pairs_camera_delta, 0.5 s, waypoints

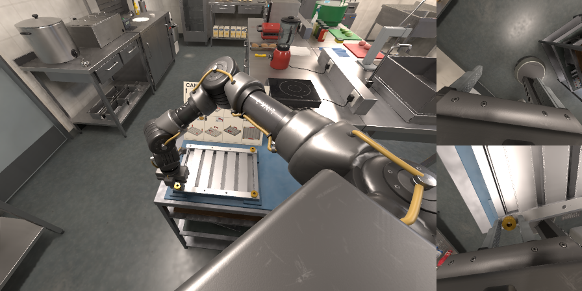R -167 166 705, 0 67 74, 99 11 -10, 36. L -600 287 243, 0 67 74, 82 -42 38, 110. Base. Head -35 48. Camera 699, 0 -67 -74

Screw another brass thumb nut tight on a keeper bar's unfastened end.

R: position x=+0 y=+0 z=+0 rotation rx=+0.1 ry=-43.6 rz=-48.5 | L: position x=+0 y=+0 z=+0 rotation rx=+0.0 ry=+0.0 rz=+0.1 | base forward=+0 left=+0 turn_left=-0.1
